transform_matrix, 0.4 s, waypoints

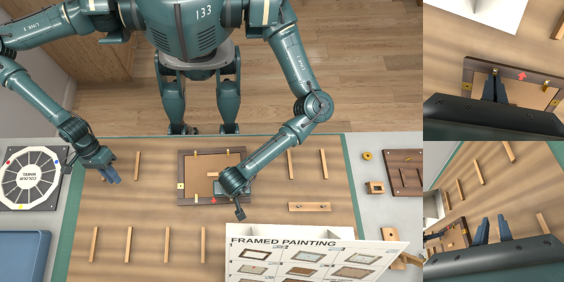R 471 -257 105, 52 31 -80, -13 -89 -43, 20. L 507 130 46, 1 0 -100, 5 -100 0, 3. Base. Camera 642 111 923, -35 -5 -94, -1 100 -5
right matrix: 0.847 -0.129 0.516 0.471 -0.324 -0.894 0.309 -0.257 0.422 -0.429 -0.799 0.105; gripper: 0.020
left matrix: 0.999 0.047 0.006 0.507 0.047 -0.999 -0.002 0.130 0.006 0.003 -1.000 0.046; gripper: 0.003
base: 0.000 0.000 0.000

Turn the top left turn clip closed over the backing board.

right matrix: 0.847 -0.129 0.517 0.471 -0.324 -0.894 0.309 -0.257 0.422 -0.429 -0.799 0.105
left matrix: 0.999 0.047 0.006 0.507 0.047 -0.999 -0.002 0.130 0.006 0.003 -1.000 0.047; gripper: 0.020
